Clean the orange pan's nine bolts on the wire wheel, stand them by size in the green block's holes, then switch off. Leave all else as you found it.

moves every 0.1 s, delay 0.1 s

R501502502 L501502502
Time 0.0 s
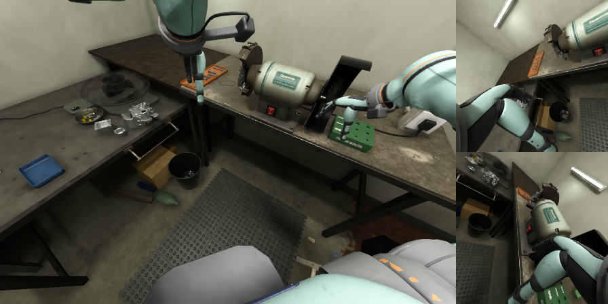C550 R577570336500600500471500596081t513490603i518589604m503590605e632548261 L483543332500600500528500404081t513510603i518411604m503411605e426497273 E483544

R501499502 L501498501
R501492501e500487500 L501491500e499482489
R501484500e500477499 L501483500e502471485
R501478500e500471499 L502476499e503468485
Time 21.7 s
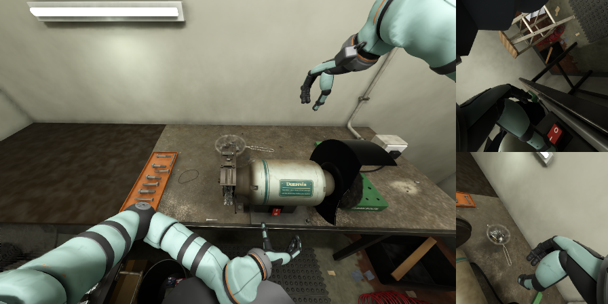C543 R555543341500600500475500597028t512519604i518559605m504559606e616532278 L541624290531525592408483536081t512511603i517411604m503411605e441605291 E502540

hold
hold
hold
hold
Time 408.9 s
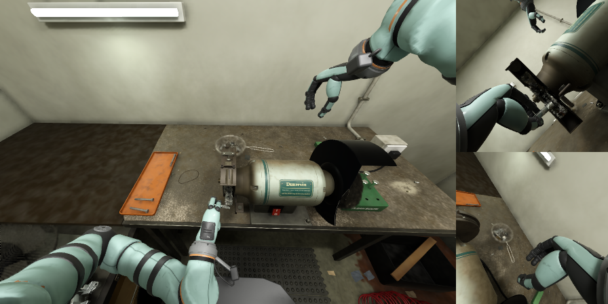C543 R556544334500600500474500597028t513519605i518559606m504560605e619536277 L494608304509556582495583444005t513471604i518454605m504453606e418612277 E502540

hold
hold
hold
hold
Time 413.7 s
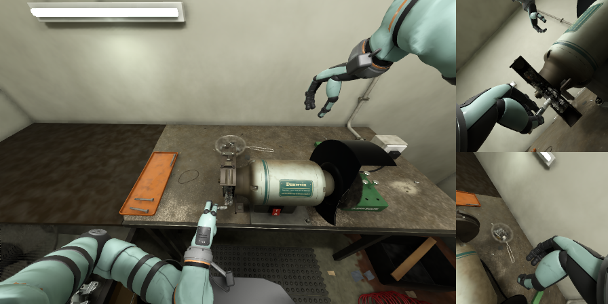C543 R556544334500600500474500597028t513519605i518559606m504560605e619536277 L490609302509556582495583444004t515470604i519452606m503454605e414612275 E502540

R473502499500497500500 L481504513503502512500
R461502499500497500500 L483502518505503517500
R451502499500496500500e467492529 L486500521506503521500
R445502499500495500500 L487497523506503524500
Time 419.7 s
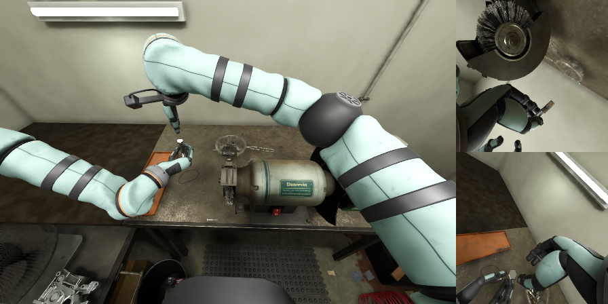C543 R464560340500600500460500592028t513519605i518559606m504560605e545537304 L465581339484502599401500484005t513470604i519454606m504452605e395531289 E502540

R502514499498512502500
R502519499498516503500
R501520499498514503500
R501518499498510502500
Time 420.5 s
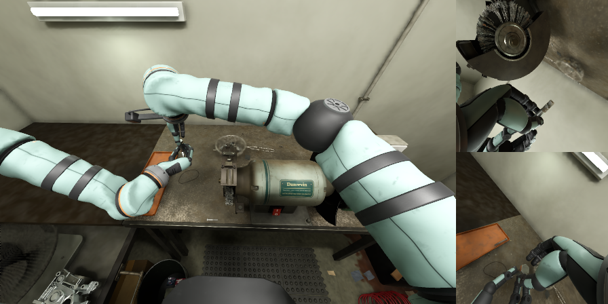C543 R464572340495600496486503599028t513519605i518559606m504560605e543540304 L465581339484502599401500484005t514470604i518454606m504453605e395531289 E502540

hold
hold
hold
hold
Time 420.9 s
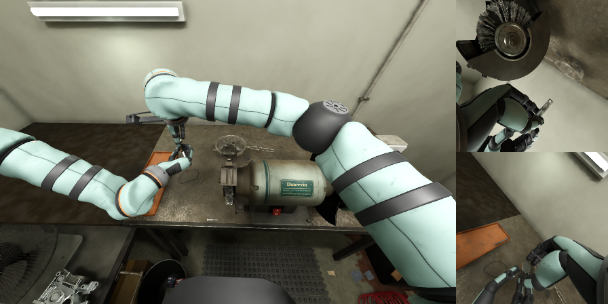C543 R464573340495600496486503599028t513519605i518559606m504560605e543541304 L465581339484502599401500484005t514470604i517453606m504454605e395531289 E502540

hold
Rt500506500i499494500m500496500
Lt500484494
Ri500494500m500496500
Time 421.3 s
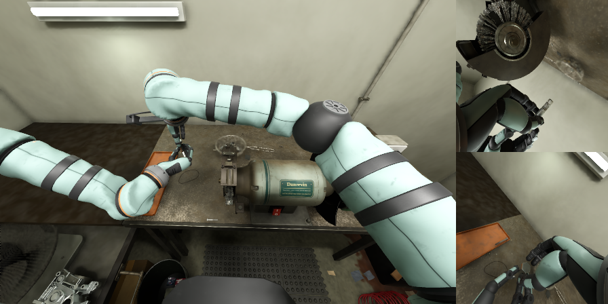C543 R464573340495600496486503599026t513520605i518558606m504559605e543541304 L465581339484502599401500484005t514470604i517453606m504454605e395531289 E502540

Rt500505500i500494500m500496500
Rt500505500i500494500m500496500
Rt500500499i500499499m500496500
Rt500499499i500499499m500495500
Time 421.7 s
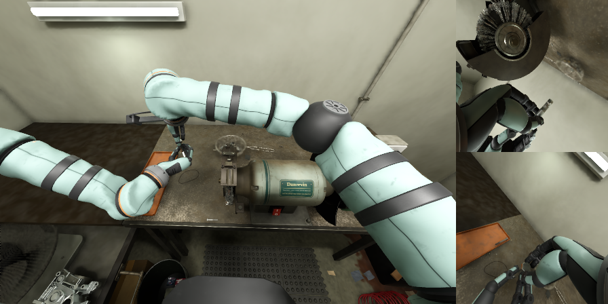C543 R464573340495600496486503599016t513525605i518552606m504554605e543541304 L465581339484502599401500484005t514470604i517453606m504454605e395531289 E502540

hold
Rm500495500
Rm500495500
Rm500495500
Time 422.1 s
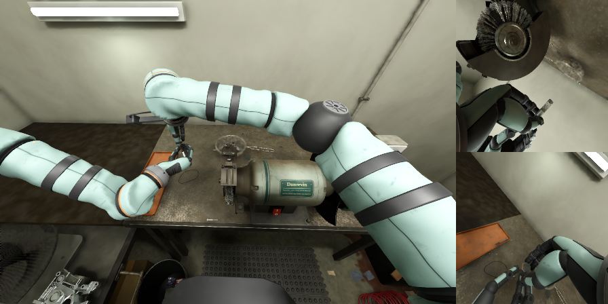C543 R464573340495600496486503599015t513523604i518552606m504549605e543541304 L465581339484502599401500484005t514470604i517453606m504454605e395531289 E502540

Rm500495500
Rt500503499i500497499m500499499
Rt500508498i500494498m500499498
Rt501513496i500491497m500497497
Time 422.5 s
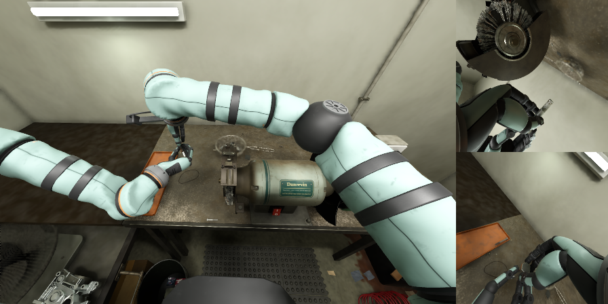C543 R464573340495600496486503599013t513523604i518552605m504545606e543541304 L465581339484502599401500484005t514470604i517453606m504454605e395531289 E502540

Rt501511497i499493498m500497498
Rt500508498i499494498m500498499
Rm500499500 Lt499484494m500505498
Ri500493498
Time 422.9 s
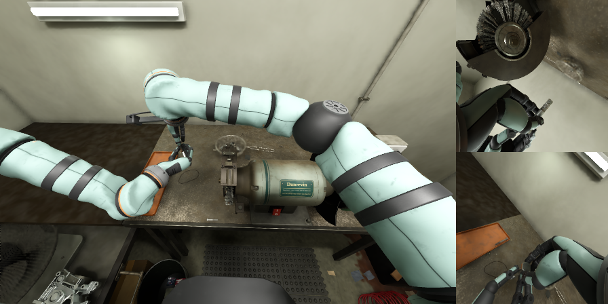C543 R464573340495600496486503599010t513525604i518551605m504544604e543541304 L465581339484502599401500484005t514470604i517453606m504454605e395531289 E502540

hold
hold
hold
hold
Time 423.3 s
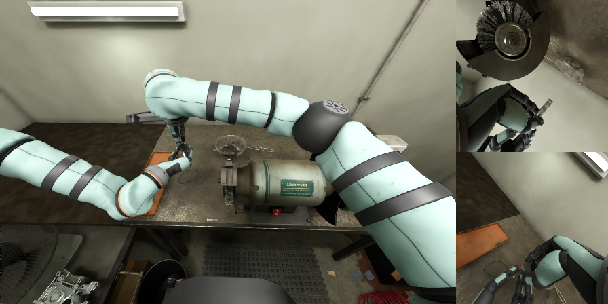C543 R464573340495600496486503599010t513525604i518551605m503545604e543541304 L465581339484502599401500484005t513470604i517453606m503454605e395531289 E502540

hold
hold
hold
hold
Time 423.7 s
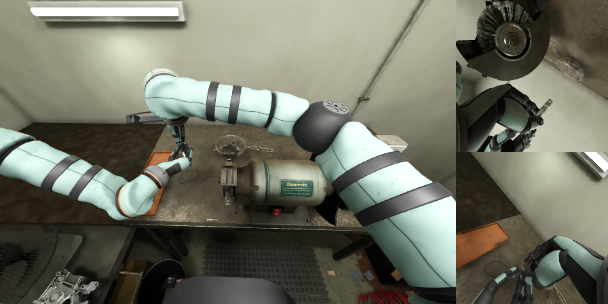C543 R464573340495600496486503599010t513525604i518551605m503545604e543541304 L465581339484502599401500484005t513470604i517453606m503454605e395531289 E502540

hold
hold
hold
hold
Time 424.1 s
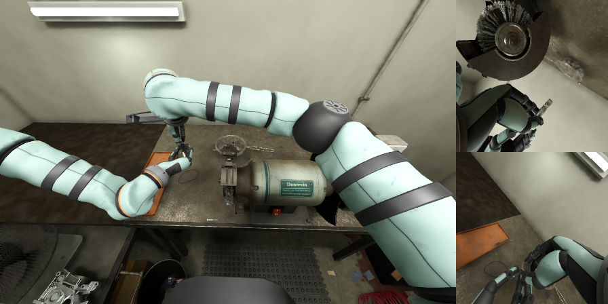C543 R464573340495600496486503599010t513525604i518551605m503545604e543541304 L465581339484502599401500484005t513470604i517453606m503454605e395531289 E502540

hold
hold
Rm500500501
hold
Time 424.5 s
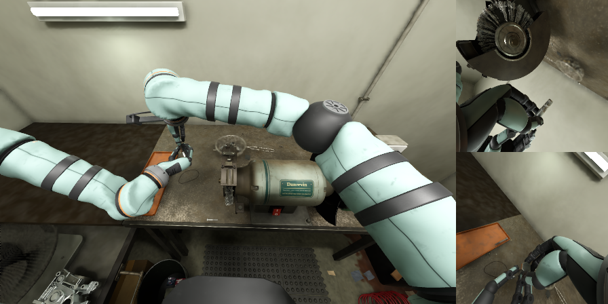C543 R464573340495600496486503599010t513525604i518551605m503545604e543541304 L465581339484502599401500484005t513470604i517453606m503454605e395531289 E502540

hold
Ri499492497m500498499
hold
hold
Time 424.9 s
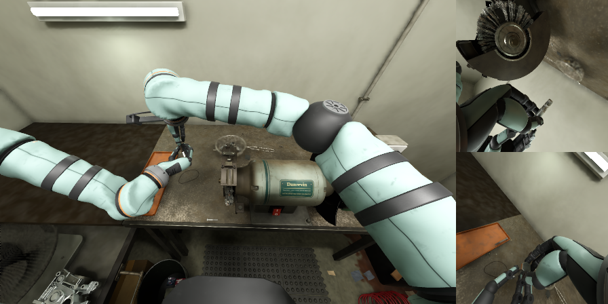C543 R464573340495600496486503599010t513525604i518551605m503545605e543541304 L465581339484502599401500484005t513470604i517453606m503454605e395531289 E502540

hold
hold
hold
hold
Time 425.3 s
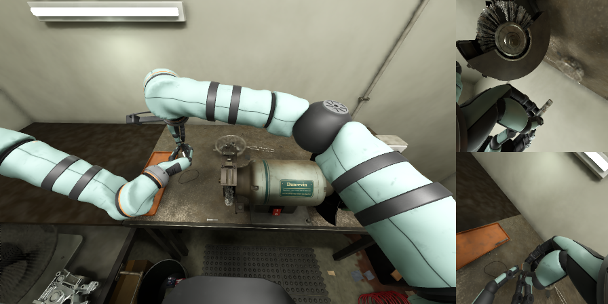C543 R464573340495600496486503599010t513525604i517551605m503544605e543541304 L465581339484502599401500484005t513470604i517453606m503454605e395531289 E502540

hold
hold
Lt498484494m500505497
hold
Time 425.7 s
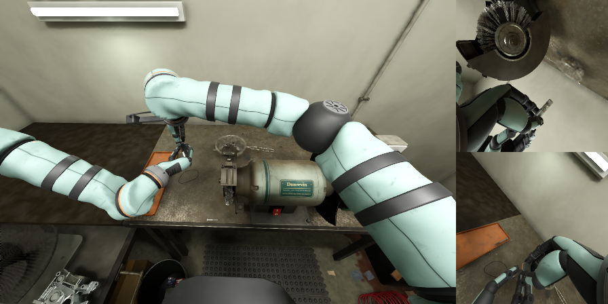C543 R464573340495600496486503599010t513525604i517551605m503544605e543541304 L465581339484502599401500484005t513470604i517453606m503454605e395531289 E502540

hold
hold
Rt501509498m501500500
hold
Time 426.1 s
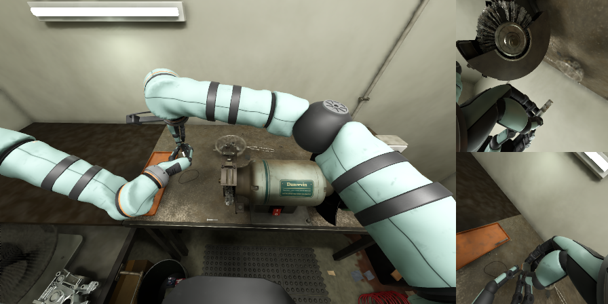C543 R464573340495600496486503599010t513525604i517551605m503544605e543541304 L465581339484502599401500484005t512470604i517453606m503453605e395531289 E502540

hold
hold
hold
hold
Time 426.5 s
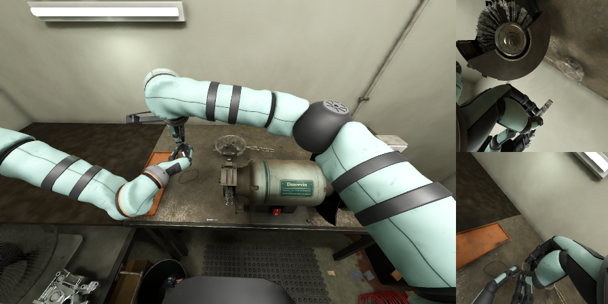C543 R464573340495600496486503599010t513525604i517551605m504545605e543541304 L465581339484502599401500484005t512470604i517453606m503453605e395531289 E502540

hold
hold
hold
hold
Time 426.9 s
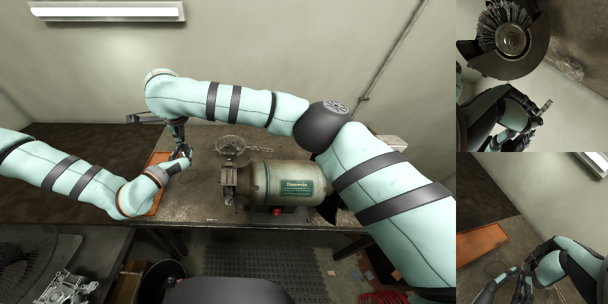C543 R464573340495600496486503599010t513525604i517551605m504545605e543541304 L465581339484502599401500484005t512470604i517453606m503453605e395531289 E502540

hold
hold
hold
hold
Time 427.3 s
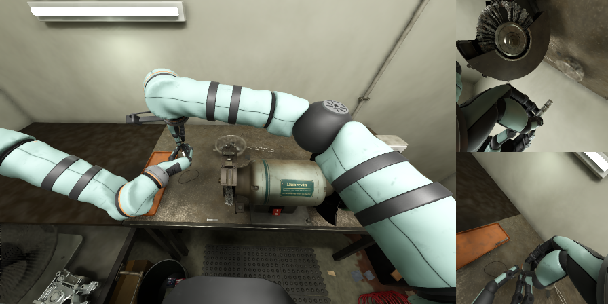C543 R464573340495600496486503599010t513525604i517551605m504545605e543541304 L465581339484502599401500484005t512470604i517453606m503453605e395531289 E502540

hold
hold
hold
hold
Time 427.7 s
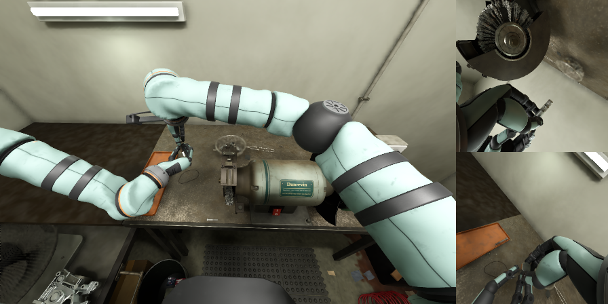C543 R464573340495600496486503599010t513525604i517551605m504545605e543541304 L465581339484502599401500484005t512470604i517453606m503454605e395531289 E502540

hold
hold
hold
hold
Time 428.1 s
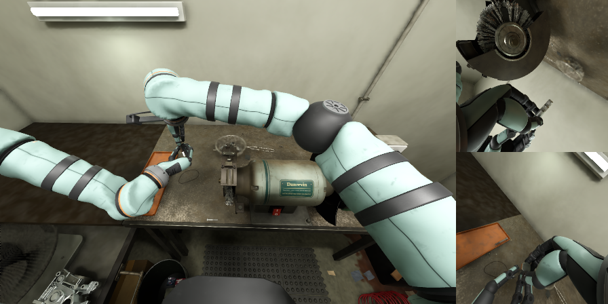C543 R464573340495600496486503599010t513525604i517551605m504545605e543541304 L465581339484502599401500484005t512470604i517453606m503454605e395531289 E502540

hold
hold
Lt499488496i500509497m500503499
Lt500496499i500503499m500501500
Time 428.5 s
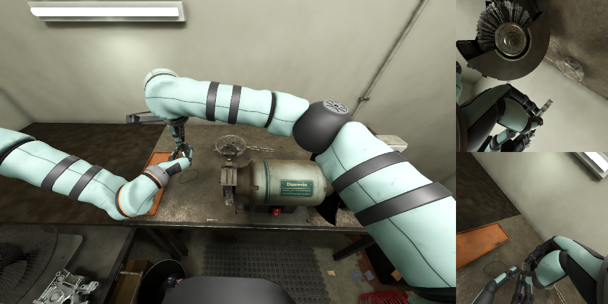C543 R464573340495600496486503599010t513525604i517551605m504545605e543541304 L465581339484502599401500484005t512470604i517453606m503454605e395531289 E502540

Lt500501500i500499500m500499500
Lt500501500i499499500m500499500
Lt499502500i500498500m500498500
Lt500502500i500498500m500497500
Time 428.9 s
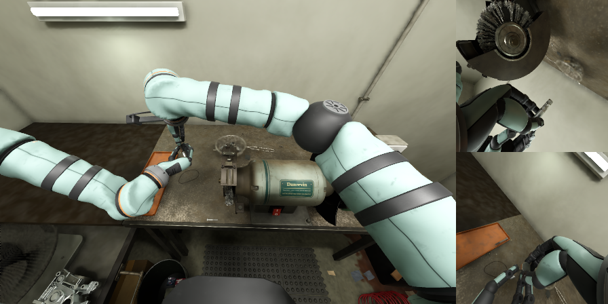C543 R464573340495600496486503599010t513525604i517551605m504545605e543541304 L465581339484502599401500484008t513472605i517452606m503452605e395531289 E502540

Lt500505500i500493500m500493500
Lt500508500i500491500m500491500
Lt500506500i500492499
Lt500503500i500496499
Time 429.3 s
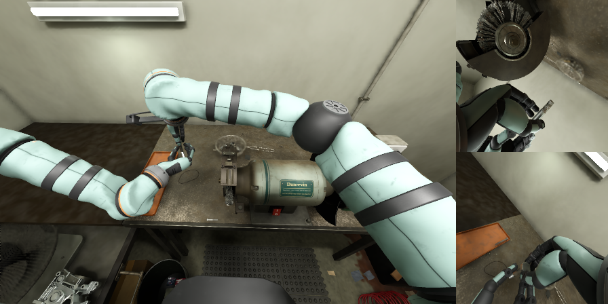C543 R464573340495600496486503599010t513525604i517551605m504545605e543541304 L465581339484502599401500484018t513477605i517446606m503446605e395531289 E502540

Lm501498500
Lt500499500
hold
hold
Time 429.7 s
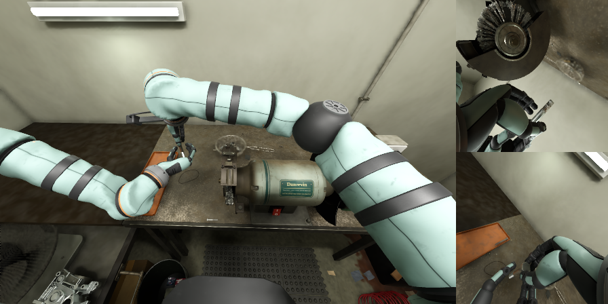C543 R464573340495600496486503599010t513525604i517551605m504545605e543541304 L465581339484502599401500484025t513480605i517442605m503442605e395531289 E502540

hold
L503505501
L504510503
R502497499 L504514501500499499500
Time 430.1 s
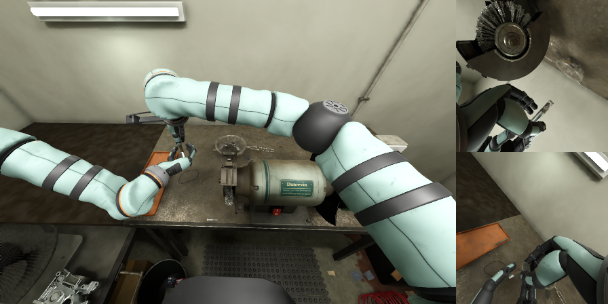C543 R464573340495600496486503599010t513525604i517551605m504545605e543541304 L465582339484502599401500484025t513479605i517442605m504442605e396532290 E502540

R502491499 L503516497499498498500
R502483499 L500515495498495495500
R504475498500499500500 L496514495497491491500
R510468497501495499500 L491512496496487487500
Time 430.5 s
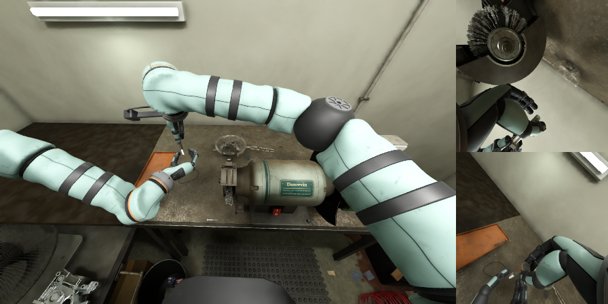C543 R464569340495600496486503599010t513525604i517551605m504545605e543538304 L465588339480504598402504480025t513479605i517442605m504442605e397538293 E502540

R518464495502491499500t502510498m499499500 L487510498495485484500e494517497
R529462493502487498500t502511497i500492497m499498499e527484501 L486509499495484483500e492516496
R538462493502484498500t502512496i500491497 L485509499494483483500e491516494
R545470495502486498500t502513496i500490497 L484508499494483483500e492515493
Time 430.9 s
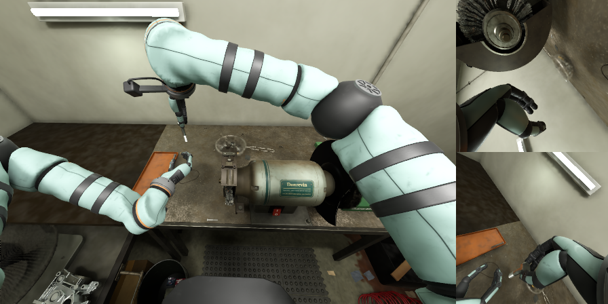C543 R472554339497600498473501596010t513526604i518551605m503545605e551532304 L459593338462518591412523459025t513479605i517442605m504442605e395549293 E502540

R550477498502490498500 L484507499494483483500e491513492
R555486503501495498500 L484507498494483482500e491512492
R559494506500500499500t503511497i499489496 L483507498495483482500e490511491
R561499508499502499500 L483507498495484483500e491508491
